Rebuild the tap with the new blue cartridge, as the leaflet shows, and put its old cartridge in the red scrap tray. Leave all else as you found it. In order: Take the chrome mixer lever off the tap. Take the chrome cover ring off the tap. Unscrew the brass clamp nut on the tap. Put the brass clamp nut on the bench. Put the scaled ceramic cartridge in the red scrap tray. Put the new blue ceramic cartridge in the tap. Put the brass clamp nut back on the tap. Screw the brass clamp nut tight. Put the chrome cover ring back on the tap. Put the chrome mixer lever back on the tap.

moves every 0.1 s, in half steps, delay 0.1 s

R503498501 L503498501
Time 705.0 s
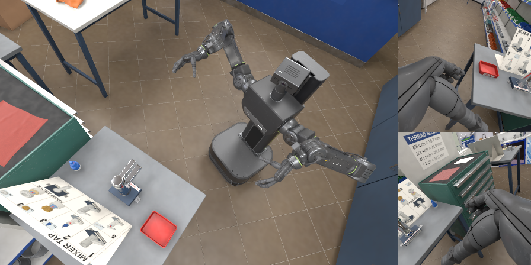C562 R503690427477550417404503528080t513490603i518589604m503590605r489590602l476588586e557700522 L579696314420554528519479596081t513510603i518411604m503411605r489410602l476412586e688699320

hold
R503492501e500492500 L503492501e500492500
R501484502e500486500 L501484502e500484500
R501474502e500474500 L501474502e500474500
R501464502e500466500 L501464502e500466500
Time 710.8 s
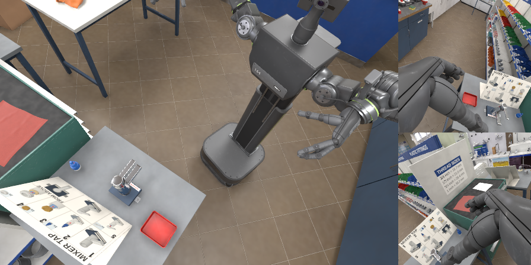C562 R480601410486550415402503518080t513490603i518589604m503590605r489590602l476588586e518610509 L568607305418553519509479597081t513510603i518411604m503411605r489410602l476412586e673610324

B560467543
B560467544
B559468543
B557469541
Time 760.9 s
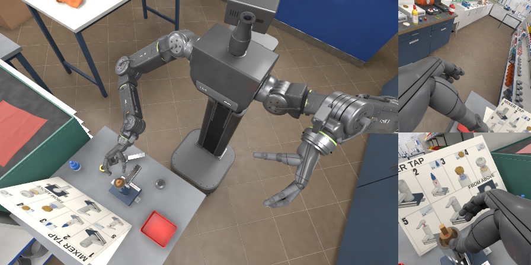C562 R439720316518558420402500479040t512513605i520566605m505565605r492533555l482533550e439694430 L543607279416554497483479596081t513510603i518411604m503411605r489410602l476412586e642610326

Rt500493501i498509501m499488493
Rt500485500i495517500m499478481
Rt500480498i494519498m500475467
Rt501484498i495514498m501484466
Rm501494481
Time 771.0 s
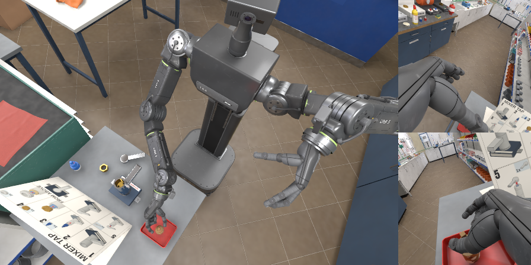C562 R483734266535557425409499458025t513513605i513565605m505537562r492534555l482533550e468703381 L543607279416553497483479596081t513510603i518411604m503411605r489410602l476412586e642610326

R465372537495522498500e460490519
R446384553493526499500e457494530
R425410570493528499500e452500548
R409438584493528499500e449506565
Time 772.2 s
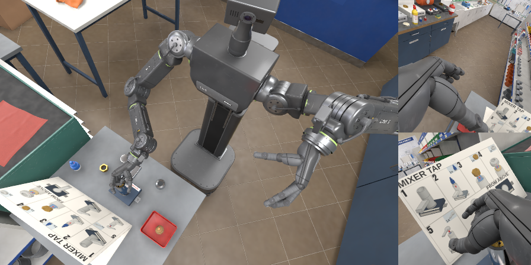C562 R443718300507550413400499492025t513513605i513565605m505537562r492534555l482533550e448704413 L543607279416553497483479596081t513510603i518411604m503411605r489410602l476412586e642610326

R394540593496520500500e478486588
R395542595496520500500e481484585
R395542595496518500500e485482579
R394542593496518500500e487480575
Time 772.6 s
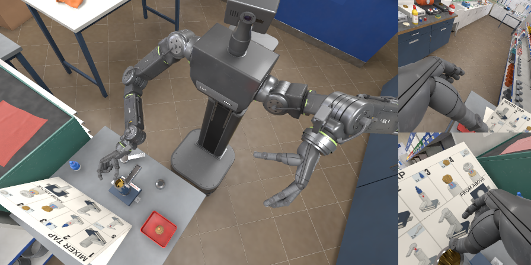C562 R424726316497547412400499503025t513513605i513565605m505537562r492534555l482533550e445701427 L543607279416554497483479596081t513510603i518411604m503411605r489410602l476412586e642610326

R396540592496518500500e495486569
R396540592496518500500e515500564
R396540592496518500500e532518558
R396540592496518500500e549530550
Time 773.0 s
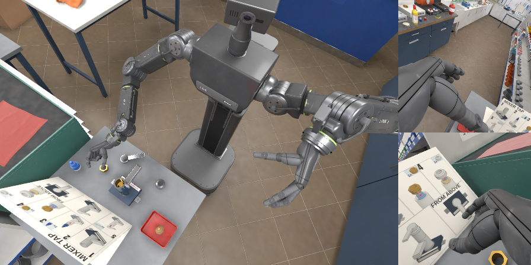C562 R410731328490545411401500510025t513513605i513565605m505537562r492534555l482533550e446700438 L543607280416554497483479596081t513510603i518411604m503411605r489410602l476412586e642610326

R395542595496520500500e552534539
R398542592496520500500e551534527
R404540586496518502500e542528518
R417534576496516502500e531522509
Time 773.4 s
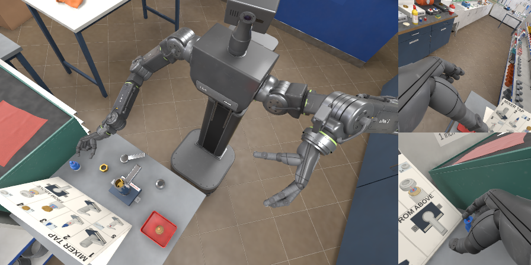C562 R394737342482543412402500520025t513513605i513565605m505537562r492534555l482533550e453705443 L543607280416554497483479596081t513510603i518411604m503411605r489410602l476412586e642610326

R434528561498514501500e526518503
R455518544e522516496
R473512526e517512494
Re511508495
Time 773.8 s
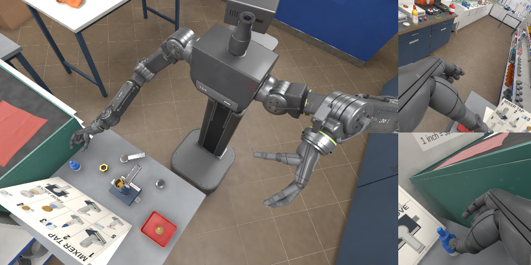C562 R384741350477543412403500525025t513513605i513565605m505537562r492534555l482533550e456707443 L543607280416554497483479596081t513510603i518411604m503411605r489410602l476412586e642610326

R496500506
hold
R501498502
hold
R502500495502504499500
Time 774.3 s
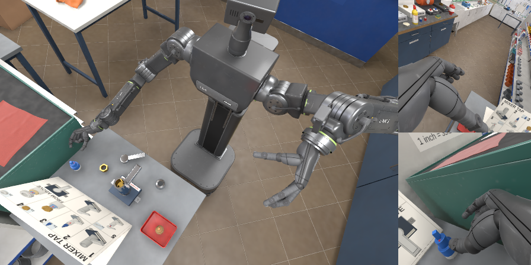C562 R384741350477543412403500525025t513513605i513565605m505537562r492534555l482533550e457708443 L543607280416554497483479596081t513510603i518411604m503411605r489410602l476412586e642610326

R503500483512512497500
R506502471521520492500
R504504462526524490500
R501510457526522490500
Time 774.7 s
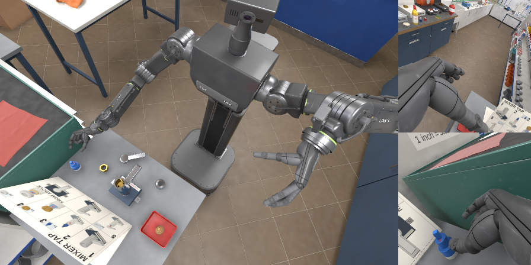C562 R384742348472548417405500532025t513513605i513565605m505537562r492534555l482533550e456708439 L543607280416554497483479596081t513510603i518411604m503411605r489410602l476412586e642610326

R498516454e486504434
R493522452
R487526455
R484528459
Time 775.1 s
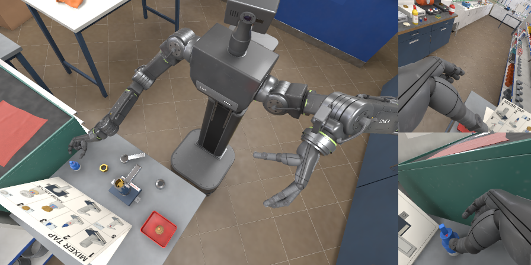C562 R383745340468557424408501539025t513513605i513565605m505537562r492534555l482533550e454709429 L543607279416554497483479596081t513510603i518411604m503411605r489410602l476412586e642610326

R485526465
R490520474
R495512485
hold
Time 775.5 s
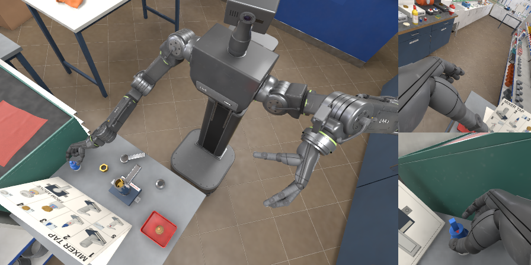C562 R381749335468557424408501539025t513513605i513565605m505537562r492534555l482533550e455709422 L543607279416554497483479596081t513510603i518411604m503411605r489410602l476412586e642610326

hold
hold
hold
Rt500502500i500498500
Rt500505500i500495500
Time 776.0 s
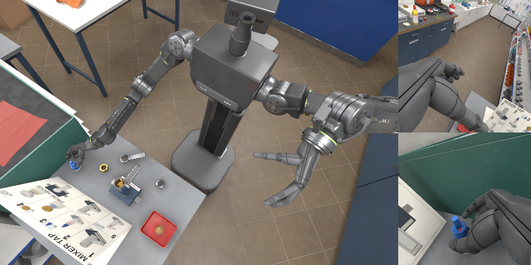C562 R381749334468557424408501539025t513513605i513565606m505537562r492534555l482533550e455710421 L543607280416554497483479596081t513510603i518411604m503411605r489410602l476412586e642610326

Rt500505500i500495500
Rt500505500i500495500
Rt500505500i500494500
Rt500505500i500494500
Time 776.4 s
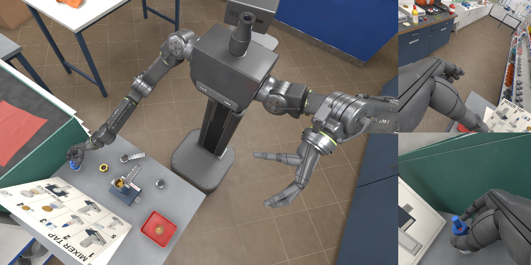C562 R381749334468557424408501539014t513520605i513557606m505537562r492534555l482533550e455710421 L543607280416554497483479596081t513510603i518411604m503411605r489410602l476412586e642610326

Rt500505500i500494500
Rt500505500i500494500
Rt500504499i500496499
Rt500509497i501491497m500500498r500500498l500500499
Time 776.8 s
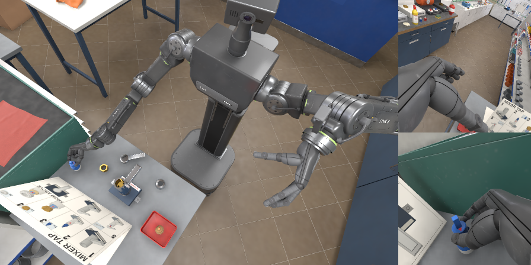C562 R381749334468557424408501539011t513522605i513555606m505537562r492534555l482533550e455710421 L543607280416554497483479596081t513510603i518411604m503411605r489410602l476412586e642610326

Rt501514496i502487495m500500497l501500498
Rt501514496r500500497
Rt501515496i502486496m500500497l501500498
Ri502487496r500500498l501500498
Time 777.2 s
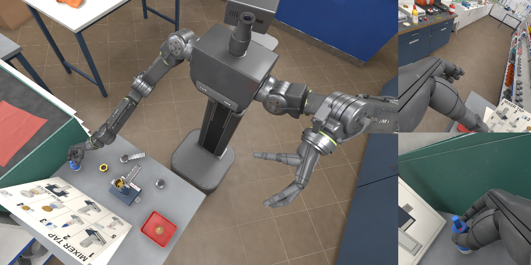C562 R381750334468557424408501539010t513522604i513554605m505537558r492534552l483533547e455710421 L543607280416554497483479596081t513510603i518411604m503411605r489410602l476412586e642610326

Rm500500497r500500498l500500498
Rr500500498l500500498
hold
Rm500500498r500500498l500501498
R501486502
R501470502
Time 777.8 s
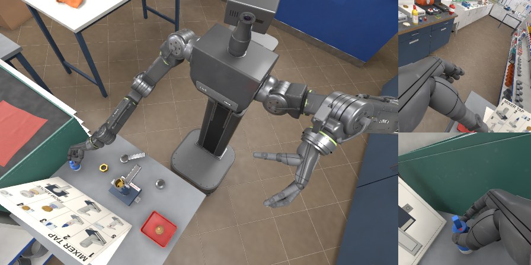C562 R381749334468557424408501539010t512522604i513554605m506537555r492534549l482533544e455709421 L543607279416554497483479596081t513510603i518411604m503411605r489410602l476412586e642610326

R512450497500494500500m500500498r500501498l500501499
R526432490500488500500e479484530
R551424477500482500500e481484534
R576422468500478500500e483486530
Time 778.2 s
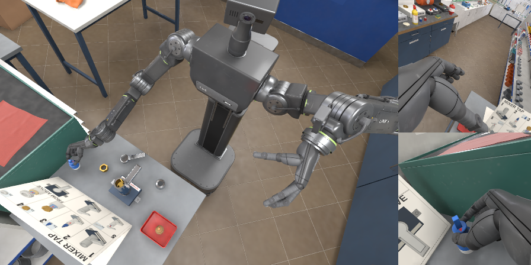C562 R385739332472557423406500534010t512523604i513554605m506537553r492535547l482534543e452708425 L543607280416554497483479596081t513510603i518411604m503411605r489410602l476412586e642610326

R595424458500474500500m500501499r499501499l500501500
R605424456500472500500
R609424454500472500500
R611424453500472500500e495496498
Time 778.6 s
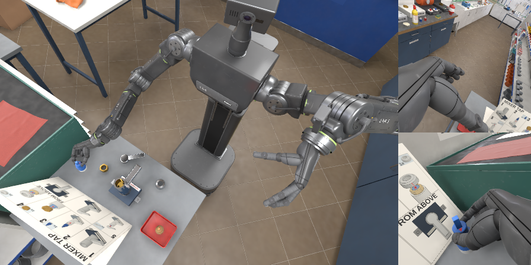C562 R399729326481558420403500523011t512523604i513554605m506538552r491536547l482535543e451707428 L543607280416554497483479596081t513510603i518411604m503411605r489410602l476412586e642610326

R610424451500472500500e493496490
R610424451498472501500e492494484
R610424451498472501500e494496474
R611424453499474498500e495498467
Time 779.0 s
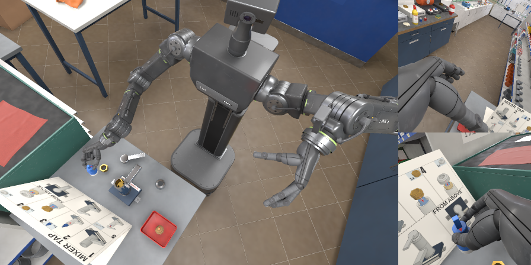C562 R418716318494557418400500507011t512523604i513554605m506538552r491536547l482535543e451706426 L543607279416554497483479596081t513510603i518411604m503411605r489410602l476412586e642610326

R611424453499472498500e498498459
R611428453499472498500e498498454
R599456457500470500500e502500463
R585490464498470501500e505502478
